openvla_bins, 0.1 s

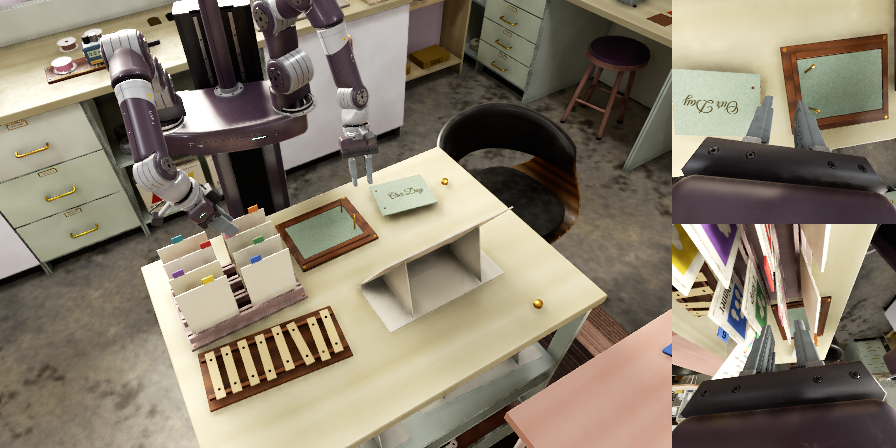R -247 3 1116, 47 46 75, -47 -59 65, 28. L 71 -120 1326, 13 92 38, -98 17 -8, 30. Base. Camera 1011, -6 -68 -73

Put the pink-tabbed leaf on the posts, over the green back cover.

128 128 128 128 128 128 77 128 128 128 128 128 128 82 128 128 128
